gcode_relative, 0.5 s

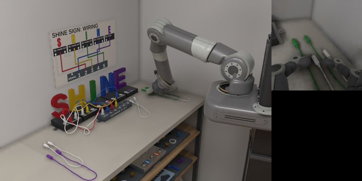R 549 -515 24, 40 -72 -57, -79 -59 18, 30, tips 0 -27 158, 30 125 157, 0 25 160, -30 125 157. Base. Camera 57 1248 804, 31 -86 -40, -94 -34 -1

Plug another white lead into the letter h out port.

G91 G1 X0.9 Y-2.5 Z-12.7 A0.0 B0.0 C0.0 S29.7
